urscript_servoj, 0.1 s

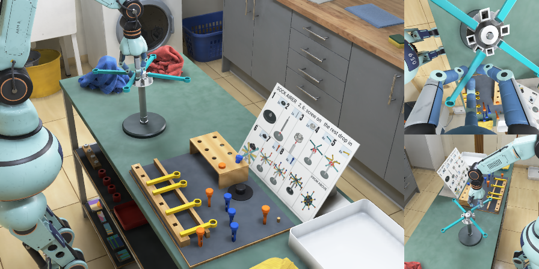R joints 1 7 115 2 52 35, 406 -5 270, 1 2 -100, 80 -61 0, 20, tips 0 -16 147, 17 8 147, -17 8 147. Torso joints 315. Base. Camera -159 -1608 1158, 38 73 -56, 89 -46 0
servoj([0.0246, 0.1275, 2.0147, 0.0269, 0.9043, 0.6106])
rq_move(220)
set_thumb([0.000, -0.016, 0.147])
set_index([0.017, 0.008, 0.147])
set_middle([-0.017, 0.008, 0.147])
set_torso([0.315])
set_base([0.000, 0.000, 0.0000])

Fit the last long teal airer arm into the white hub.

servoj([0.0210, 0.1315, 2.0265, 0.0240, 0.8851, 0.6157])
rq_move(247)
set_thumb([0.000, -0.007, 0.143])
set_index([0.013, 0.002, 0.144])
set_middle([-0.013, 0.001, 0.144])
